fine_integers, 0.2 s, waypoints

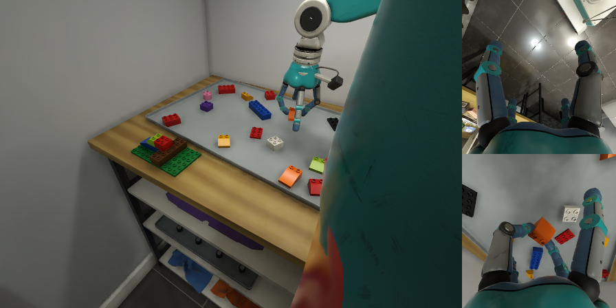R 253 -601 85, 0 0 -100, 94 35 0, 25, tips 0 -19 122, 83 0 119, 0 20 122, -81 0 120. L 98 518 185, 0 0 -100, 0 -100 0, 126, tips 0 73 123, 73 0 123, 0 -73 123, -73 0 123. Base. Head -58 40. Camera 120 -72 374, 41 -65 -64, -85 -53 0
25330,-60147,8474,17949,25750,-47,2514,0,-1863,12207,8275,0,11855,0,1991,12199,-8131,0,11980,9809,51799,18546,-31395,-3,-16,12610,0,7271,12312,7278,0,12309,0,-7280,12308,-7279,0,12309,0,0,0,-10107,6972

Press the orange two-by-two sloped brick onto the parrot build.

29694,-55414,9867,14918,27614,-43,1043,0,395,10805,7975,0,12000,0,-1169,10147,-8471,0,11756,9849,51777,18543,-31398,-4,-1,12610,0,7273,12311,7281,0,12308,0,-7281,12308,-7280,0,12308,-12,0,-1,-10101,6970
